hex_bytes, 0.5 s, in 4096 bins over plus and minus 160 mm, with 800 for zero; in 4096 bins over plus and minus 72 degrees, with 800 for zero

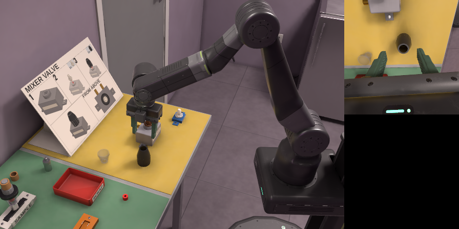R -77 829 945, -4 100 1, 95 4 -32, 59. Camera 965, 1 62 78, 100 -2 0

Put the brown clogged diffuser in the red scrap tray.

B2376C7A18F3780D5E8B8
